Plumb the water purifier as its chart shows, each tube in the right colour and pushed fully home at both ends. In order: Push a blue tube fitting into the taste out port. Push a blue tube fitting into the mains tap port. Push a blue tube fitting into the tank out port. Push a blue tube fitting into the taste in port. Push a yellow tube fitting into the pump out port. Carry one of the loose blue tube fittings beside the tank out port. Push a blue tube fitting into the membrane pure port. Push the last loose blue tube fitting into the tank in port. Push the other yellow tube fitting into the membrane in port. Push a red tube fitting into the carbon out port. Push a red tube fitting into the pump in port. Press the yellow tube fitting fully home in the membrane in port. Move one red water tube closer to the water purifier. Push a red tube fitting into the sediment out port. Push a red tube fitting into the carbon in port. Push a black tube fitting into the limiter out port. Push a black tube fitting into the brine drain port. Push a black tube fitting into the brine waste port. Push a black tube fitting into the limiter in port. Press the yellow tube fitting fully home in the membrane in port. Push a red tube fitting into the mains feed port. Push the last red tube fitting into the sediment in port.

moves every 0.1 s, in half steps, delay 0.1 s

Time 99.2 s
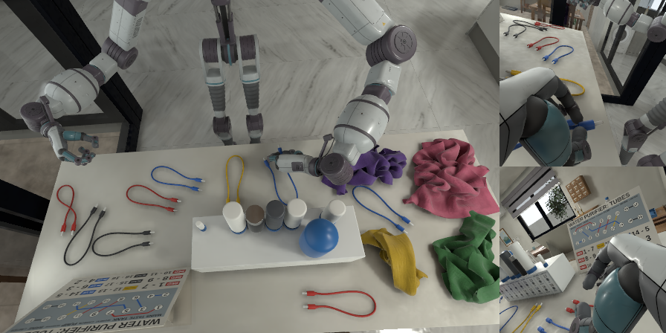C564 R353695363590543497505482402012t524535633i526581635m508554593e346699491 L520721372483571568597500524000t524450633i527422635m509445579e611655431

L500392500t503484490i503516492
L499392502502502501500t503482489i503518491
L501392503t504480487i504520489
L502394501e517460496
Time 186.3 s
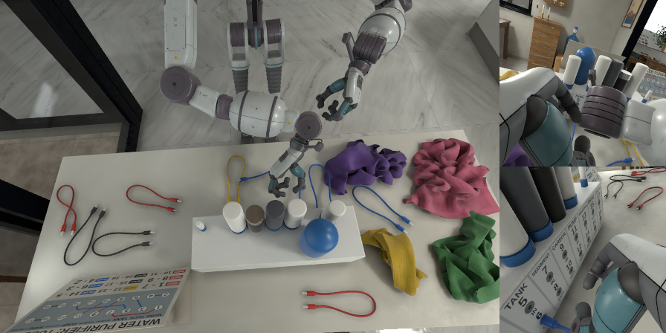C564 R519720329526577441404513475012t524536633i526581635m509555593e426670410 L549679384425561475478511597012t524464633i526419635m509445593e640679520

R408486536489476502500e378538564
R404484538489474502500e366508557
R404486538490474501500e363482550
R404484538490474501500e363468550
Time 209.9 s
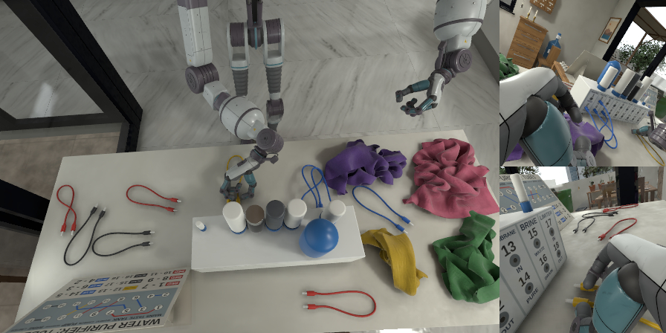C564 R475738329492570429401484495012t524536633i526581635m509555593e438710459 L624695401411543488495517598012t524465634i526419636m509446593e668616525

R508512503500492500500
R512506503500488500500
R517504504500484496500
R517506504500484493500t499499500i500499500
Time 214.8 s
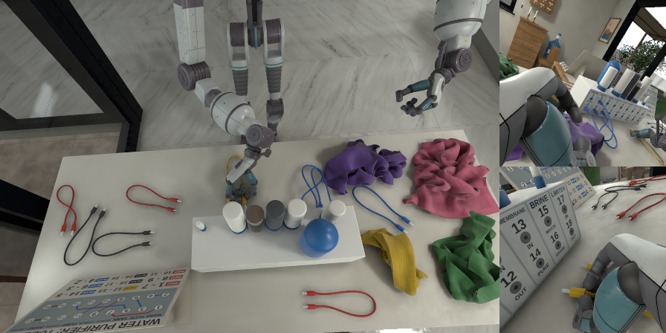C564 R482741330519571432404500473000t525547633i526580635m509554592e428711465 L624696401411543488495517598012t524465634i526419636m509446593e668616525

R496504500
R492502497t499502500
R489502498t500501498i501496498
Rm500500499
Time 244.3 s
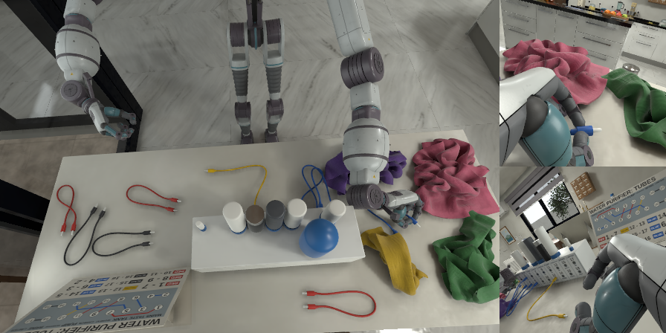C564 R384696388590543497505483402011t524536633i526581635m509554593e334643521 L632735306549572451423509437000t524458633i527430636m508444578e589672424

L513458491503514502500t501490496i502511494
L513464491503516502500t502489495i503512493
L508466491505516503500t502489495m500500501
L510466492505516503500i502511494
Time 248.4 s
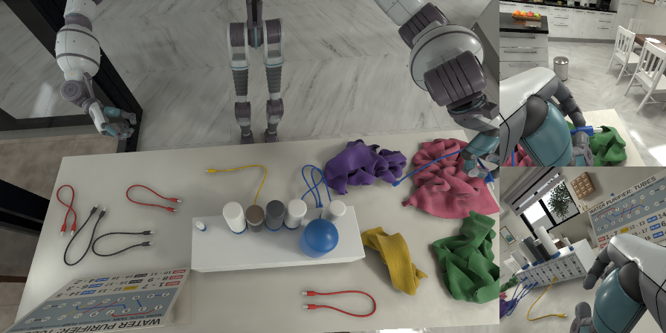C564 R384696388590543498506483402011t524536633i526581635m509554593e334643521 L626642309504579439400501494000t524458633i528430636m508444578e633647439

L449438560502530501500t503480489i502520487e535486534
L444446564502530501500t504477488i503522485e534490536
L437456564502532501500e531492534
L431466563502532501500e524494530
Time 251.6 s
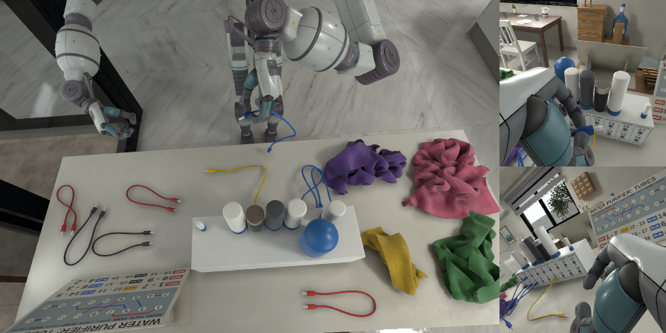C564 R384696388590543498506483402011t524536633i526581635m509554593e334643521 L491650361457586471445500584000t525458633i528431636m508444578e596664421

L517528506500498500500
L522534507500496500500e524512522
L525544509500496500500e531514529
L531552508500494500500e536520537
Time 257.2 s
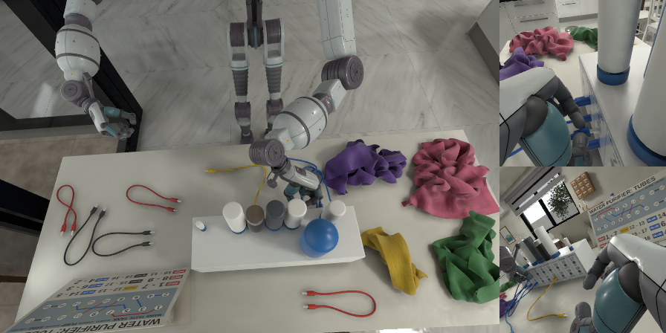C564 R383696388590543497505483402011t524536633i526581635m509554593e334643521 L534719318505589455401500490001t523459634i527430637m508444578e575682427

hold
Lm500500501
hold
hold
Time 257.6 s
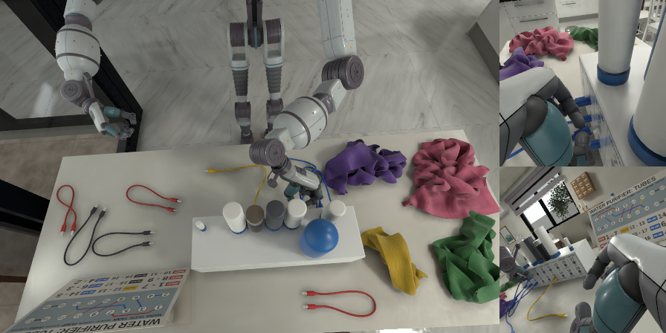C564 R384696388590543498506483402011t524536633i526581635m509554593e334643521 L534719318504589455400500490002t526459634i527430637m508444578e575682427

L500500504
L500500507503502499500
L501500506510504499500
L502500501516506501500
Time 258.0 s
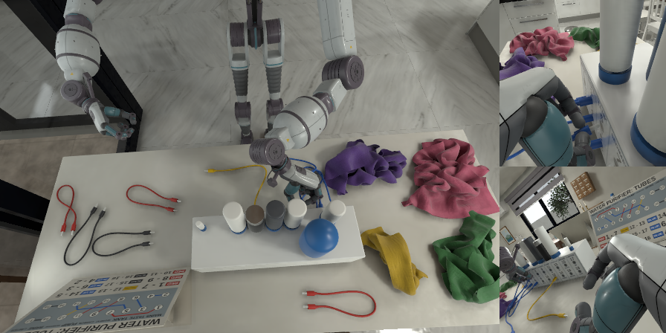C564 R384696388590543498506483402011t524536633i526581635m509554593e334643521 L534719319504590457400500491002t526459634i527430637m508444579e575682428

L501500498519508503500
L501502498518508502500
L503500495
L502498489
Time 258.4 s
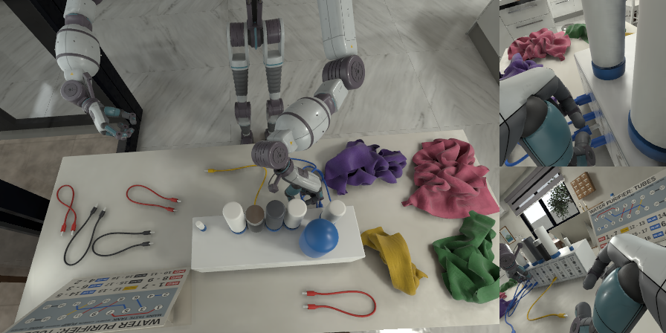C564 R384696388590543498506483402011t524536633i526581635m509554593e334643521 L534720319502595468400500496002t526459634i527430636m508444579e575680426

L500498488
L499498490t500488495i502511494
hold
Lt500487494
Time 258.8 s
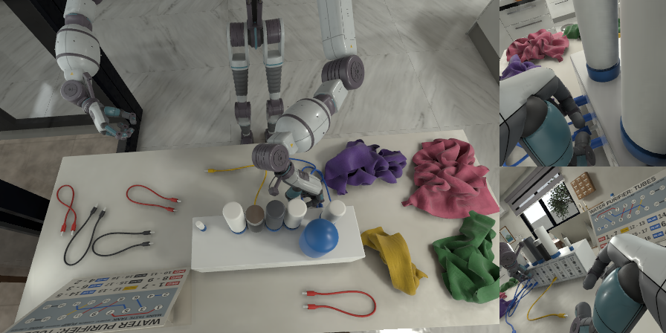C564 R384696388590543498506483402011t524536633i526581635m509554593e334643521 L534719317502595468400500496002t526459634i527430636m508444579e574679424

L501500498t501485492i503514492
Lt501487493i502512493
Lt502485492i503514492
Lt502483491i503516490
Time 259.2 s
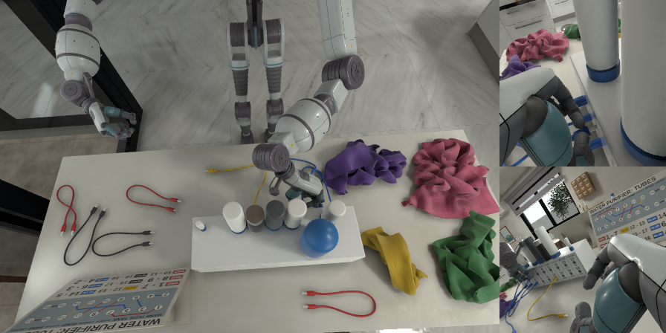C564 R384696388590543498506483402011t524536633i526581635m509554593e334643521 L535719317502595468400500496002t525459634i527430637m508444579e574679424

L499500497496500500500t503480489i504519488
L499500494483500501500t502478487i502521485
L497502493472500499500t504478487i502523484e520514520
L499502490466500497500
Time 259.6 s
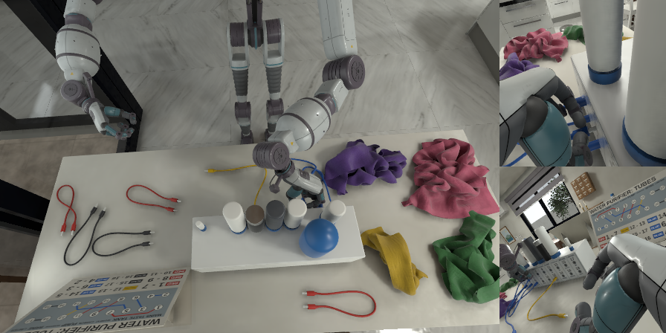C564 R384696388590543498506483402011t524536633i526581635m509554593e334643521 L535720316502591458400500496001t522458634i528429637m508444579e576681427

L500500486471496498500
L501498479483490501500i505523484
L500496474493486500500
L501496472498484499500t506478487
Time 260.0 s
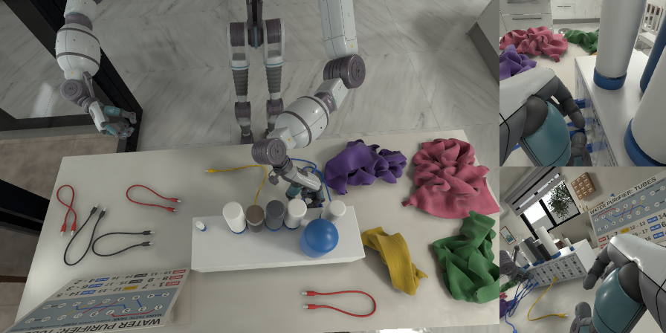C564 R384695389590543497505483402011t524536633i526581635m509554593e334643521 L535719314505584446401500490000t520457633i527429637m508444579e575682428

L505498474498484499500
L508500477498488499500
L507506481500494500500t506484492i503516491
L510506480
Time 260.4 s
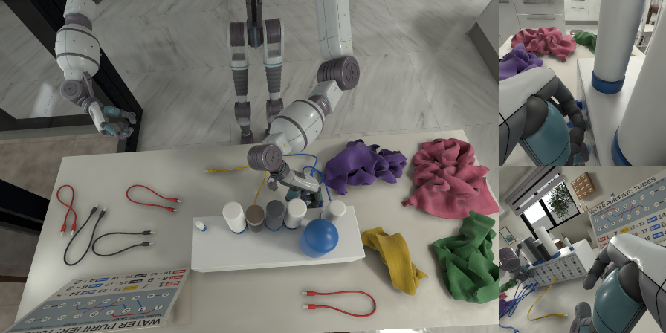C564 R383695389590543497505483402011t524536633i526581635m509554593e334643521 L535719312510584446402500482000t521451629i529438632m508444579e571681426

L510508480
L509506479t506482491i503516490
Lt506481491
hold
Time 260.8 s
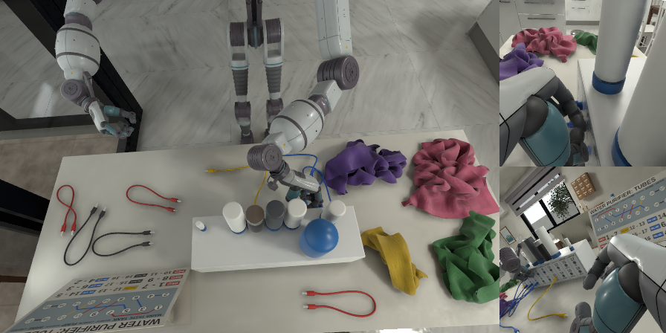C564 R383695389590543497506483402011t524536633i526581635m509554593e334643521 L535718312510583446402500482000t521450630i529438633m508444579e571682426

Lt506483492i503515491m500500499
Lt505487494i502511494m500499497
L502506494500500500500t505492496i502507496
Lt504496499i501503499m500499497
L500504493t503501500i499498501m500499497
Lt502504501i497494503m501500500
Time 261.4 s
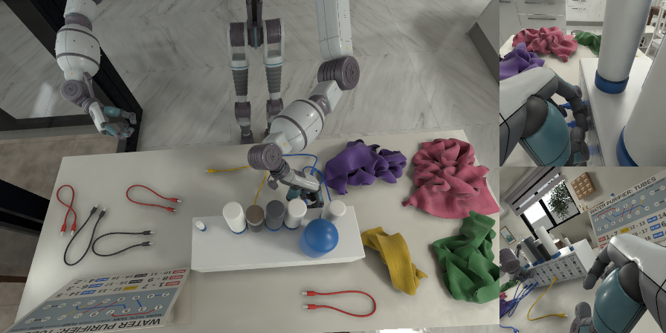C564 R384696388590543498506483402011t524536633i526581635m509554593e334643521 L536719313510583445402500482000t522450631i532440632m508443575e572683428

Lm500502505
Lt501502501m500501506
Lt500503501i499494503m500501507
Lt500507501i499488503m500500507
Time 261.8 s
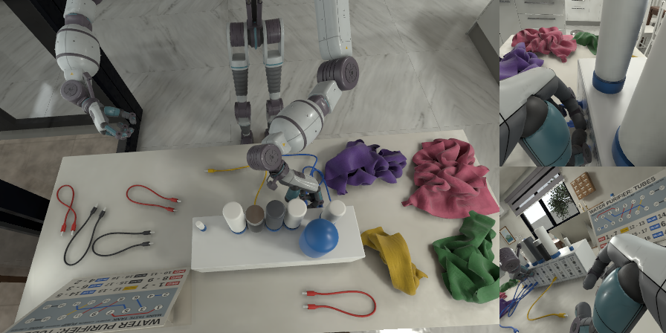C564 R383696388590543497505483402011t524536633i526581635m509554593e334643521 L535719312510583445402500482000t523454632i530436632m509444579e571682427

Lt500510501i498484503m500503510
L500502496i498486503m500501510
L499504502498504499500t501504501i498490502
L498506511496508500500i498495501
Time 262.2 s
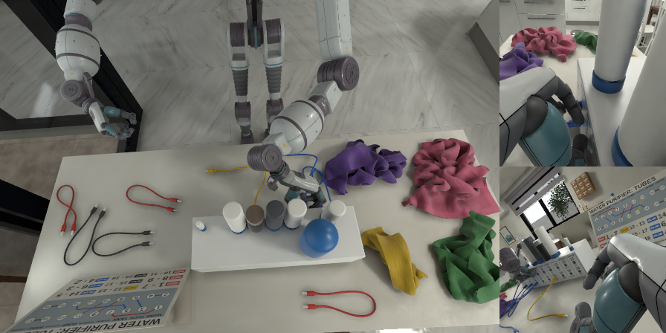C564 R384696388590543498506483402011t524536633i526581635m509554593e334643521 L535719312510583445402500482009t522463632i528421635m509446591e571682427

L498508518496512500500t502500501i498497500
L498508522493514500500t500499500
L499508521493512500500i498499500
L498506518494510501500i499500500
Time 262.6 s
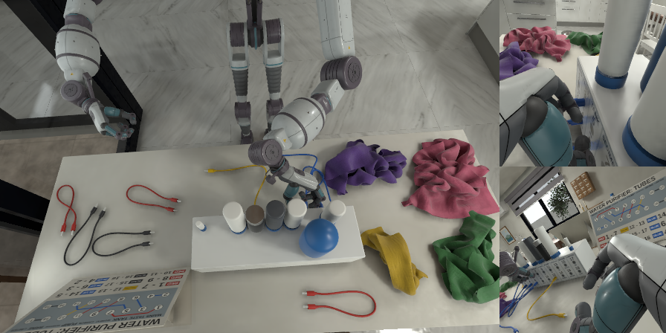C564 R383696388590543498505483402011t524536633i526581635m509554593e334643521 L534720315506581442401501490011t524464633i526418635m509446593e576685431

L499500509497506501500t500499500i500503500
L498502503
hold
Li500501500
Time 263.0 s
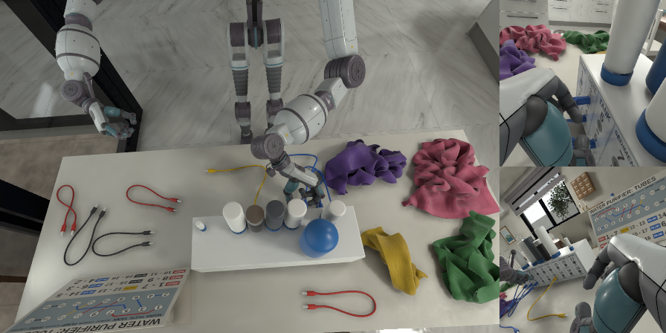C564 R384696388590543498506483402011t524536633i526581635m509554593e334643521 L533721317503580440400500495009t524462633i526420636m509446593e579686434

hold
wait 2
L500498500
hold
hold
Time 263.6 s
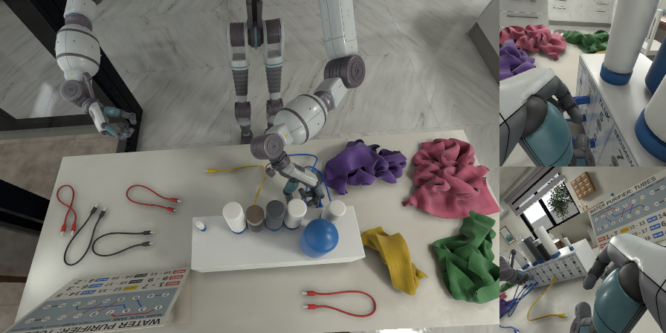C564 R384696388590543498506483402011t524536633i526581635m509554593e334643521 L533721317503580440400500495009t524462633i526421636m509446593e579686434

hold
L499500502498496499500
L500500504498492499500
L498500506497490501500e489498495
L500498504497488501500
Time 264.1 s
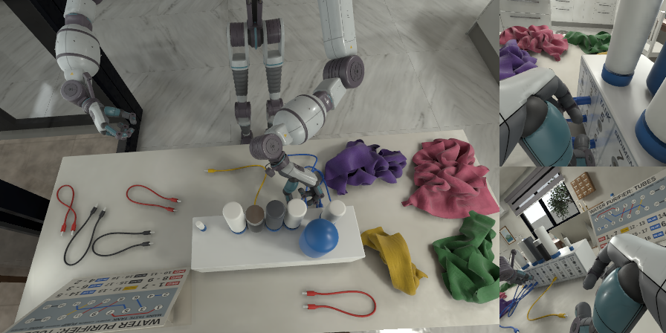C564 R384696388590543498506483402011t524536633i526581635m509554593e334643521 L534721318506579439400500491009t524462633i526421636m509446593e577687434

hold
hold
L502500501
hold
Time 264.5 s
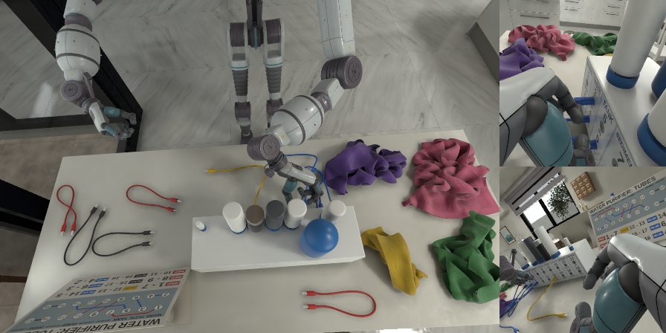C564 R384696388590543498506483402011t524536633i526581635m509554593e334643521 L533720318508579439401500487009t524462633i526421636m509446593e576686433

Lt500499500i500502500
Lt500496500i501505500
Li501505500
Lt500496500i501505500
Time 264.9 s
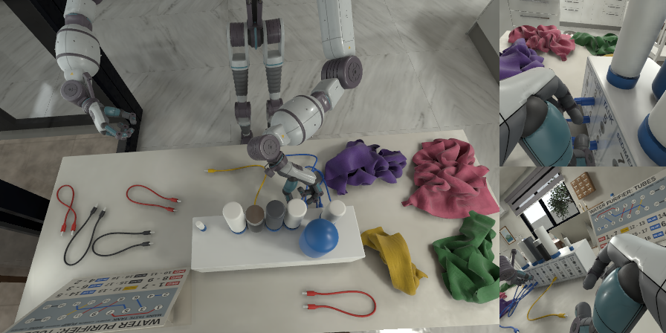C564 R384696388590543498506483402011t524536633i526581635m509554593e334643521 L534720318508579439401500487005t524460633i527424636m509446593e576686433

Lt500497500i500505500
Lt500497500i500505500
Lt500497500i500505500
Lt500496500i501505500
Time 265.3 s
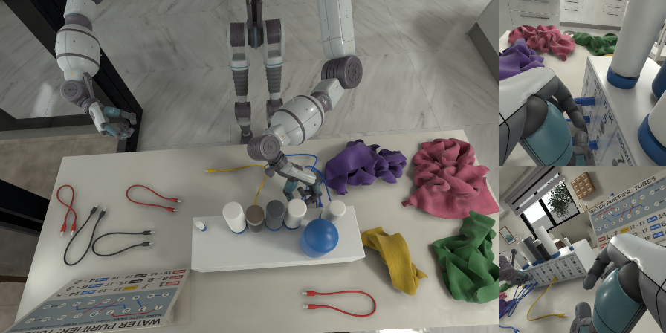C564 R384696388590543498506483402011t524536633i526581635m509554593e334643521 L534720318508579439401500487000t524456634i527430636m509446593e576686433

Lt500496500
Lt500496500
Lt500495500i500501500
Lt500498498i500503498
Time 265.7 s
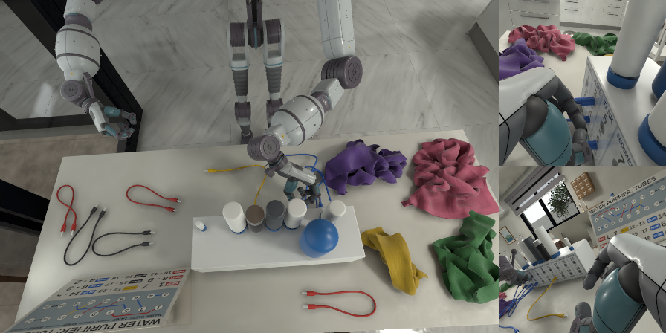C564 R384696388590543498506483402011t524536633i526581635m509554593e334643521 L534720318508579439401500487000t524452634i528434636m509446593e576686433

Lt502491495i502510495m500500497
Lt501495496i501507496m500501496
Lt500499499i500502499m500501496
Li499501499m500500496
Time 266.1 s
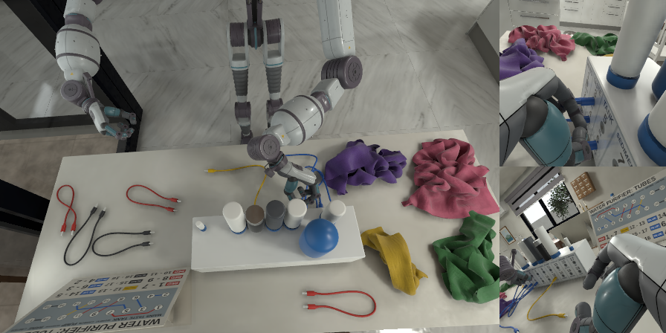C564 R384696388590543498506483402011t524536633i526581635m509554593e334643521 L534720318508579439401500487000t524451633i529436635m509446590e576686433

Lt500499499i500500499m500500496
hold
Lm500500498
L500500500500498500500
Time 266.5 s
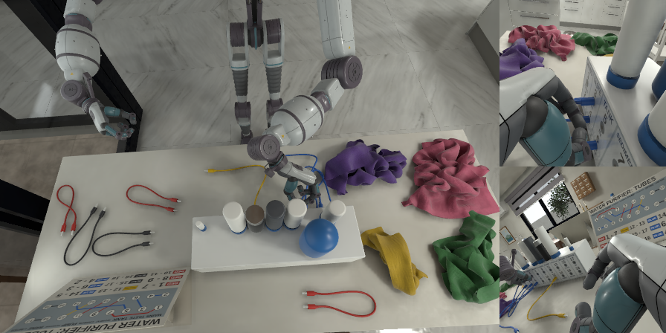C564 R384696388590543498506483402011t524536633i526581635m509554593e334643521 L534720318508579439401500487000t524452633i528435635m509446585e576686433

L500500496500492500500m500499500
L499500490500486500500
L498500489500484500500
L497502491502482501500
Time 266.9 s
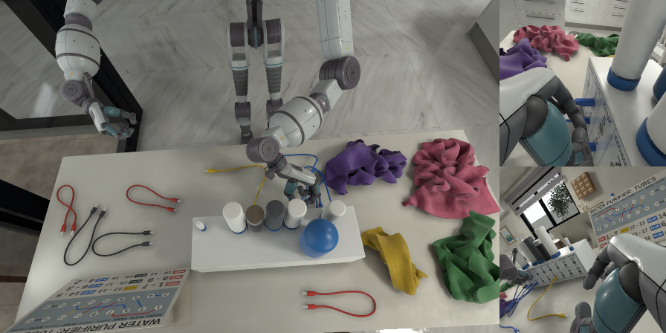C564 R384696388590543498506483402011t524536633i526581635m509554593e334643521 L534720317512578439402500480000t524452633i528435635m509445585e571686431

L499500490500482500500
L498498492500484500500
L499500494
L499500497
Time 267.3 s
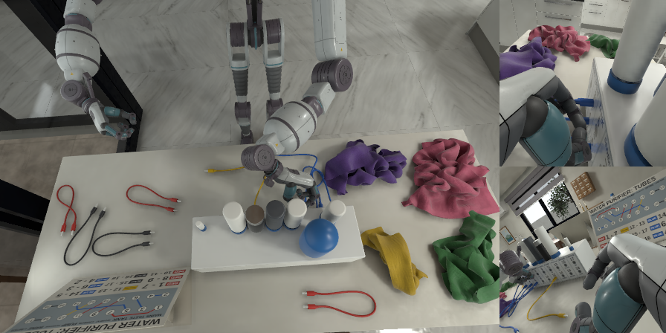C564 R384696388590543498506483402011t524536633i526581635m509554593e334643521 L534720316519579441405500469000t524452633i528435635m509445585e566685429

hold
hold
hold
hold
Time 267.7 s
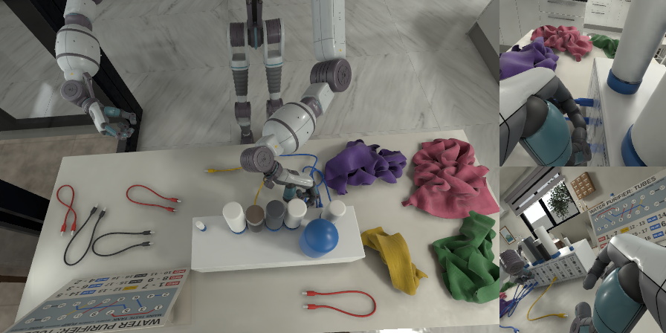C564 R384696388590543498506483402011t524536633i526581635m509554593e334643521 L534720315519579441405500468000t524452633i528435635m509445585e565684428

Lt501502500i500497500m500500502
Lt500509501i499490501m500500503
L499498502500502500500t500513502i498485500
L499490509500508500500t500510500m499500506
L500482519500514500500t500505500i499494500
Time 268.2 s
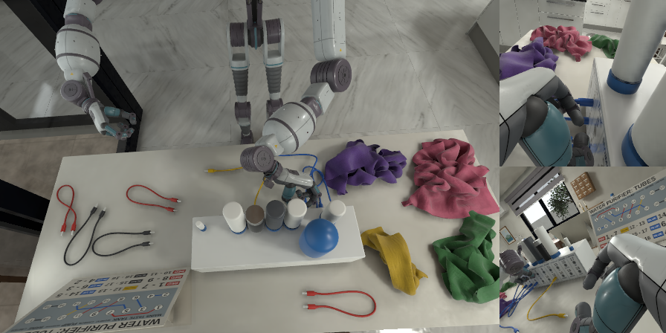C564 R383696388590543498505483402011t524536633i526581635m509554593e334643521 L534719316518579441404500471010t524463634i526421635m509445589e566685429

L502472530500522500500m500500504e559508519
L501466536498530499500e575506524
L500466540498536499500
L496470543500538500500
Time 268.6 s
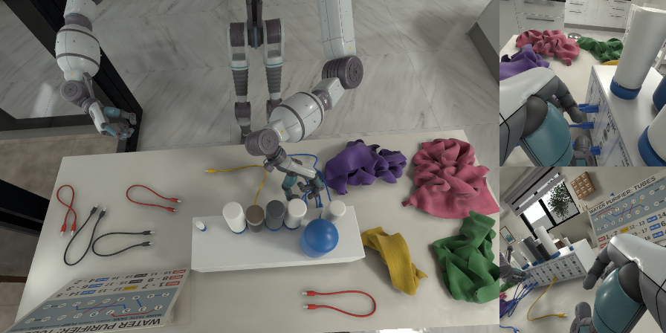C564 R384696388590543497505483402011t524536633i526581635m509554593e334643521 L533714322508578438401500487012t524464633i526419635m509446593e577686432

L494480543500538500500
L491488540499540502500e577498540
L490500538497540501500e577494540
L490506538496540502500e573494542
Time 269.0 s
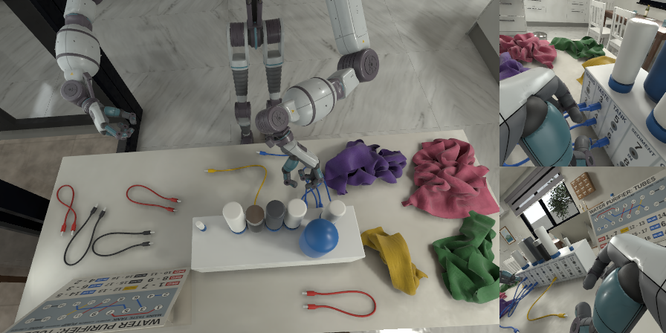C564 R384696388590543497505483402011t524536633i526581635m509554593e334643521 L530710332488578438402501519012t524464633i526419635m509445593e597686443

L488514537498540503500e569494544
L488516537498540503500e567490543
L486516536496538502500e564484541
L486518536496538502500e564482541
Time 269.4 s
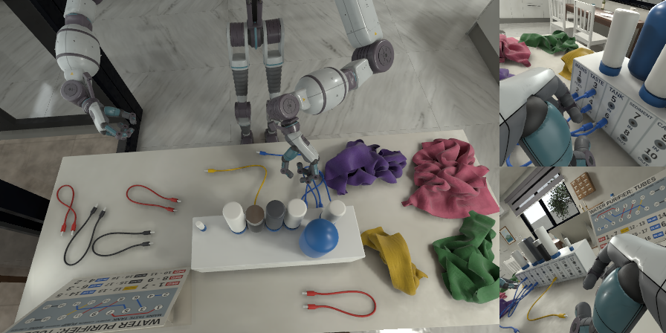C564 R384696388590543497505483402011t524536633i526581635m509554593e334643521 L527713339473577442410500543012t524464633i526419635m509445593e607685449

L486518536498540503500e563478538
L486518536498540503500
L486516536498540503500
L487518535498540503500
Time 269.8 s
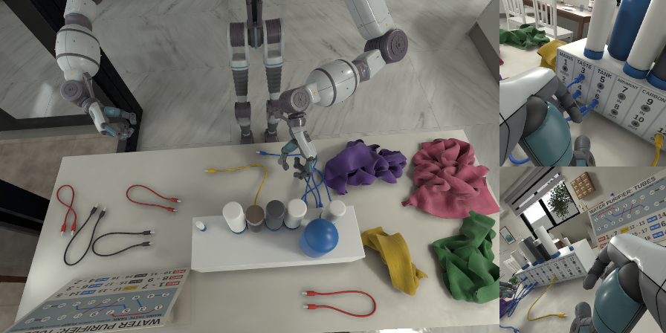C564 R384696388590543497505483402011t524536633i526581635m509554593e334643521 L523717347457576451425501567012t524464633i526419635m509445593e620681457

L487518535498540503500e554466527
L487518535498540503500e551462521
L486516534498540503500
L485518535500540504500
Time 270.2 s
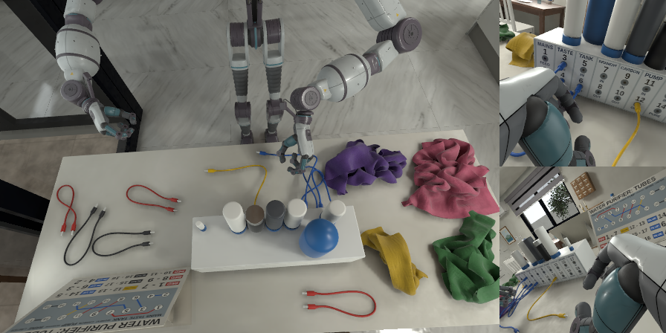C564 R384696388590543497505483402011t524536633i526581635m509554593e334643521 L520720356444575464447501585012t524464633i526419635m509445593e630675463

L486518534500540504500
L487518535500540504500
L486516534500540504500e532454494
L486516534500540504500e527450484
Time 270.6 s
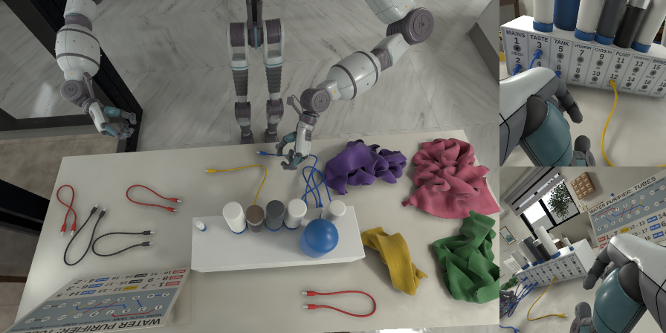C564 R384696388590543498506483402011t524536633i526581635m509554593e334643521 L516724365434573482474501597012t524464633i526419635m509445593e637668466

L487518532500540504500
L484520532502540504500
L485516531502538504500
L488512526501534503500
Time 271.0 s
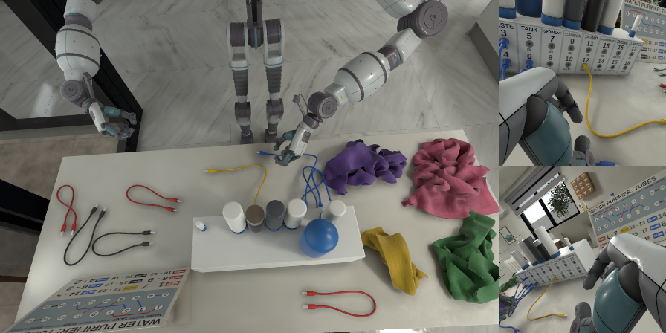C564 R384696388590543498506483402011t524536633i526581635m509554593e334643521 L512728373430572501502500600012t524464633i526419635m509445593e642658462

L490512520501526503500
L493508515501518503500
L497504508502510501500
hold
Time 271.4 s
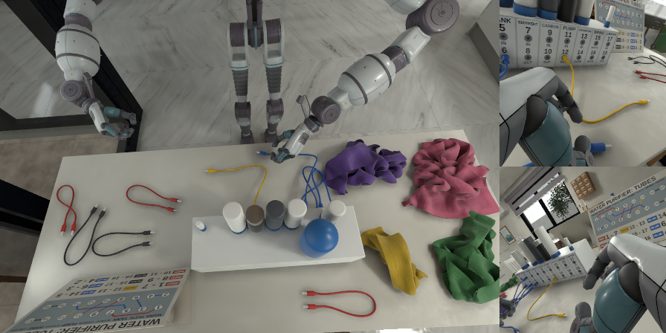C564 R384696388590543498506483402011t524536633i526581635m509554593e334643521 L511730378430571513519501598012t524464633i526419635m509445593e643648453

hold
hold
L486510503500504500500
L474522507500506500500
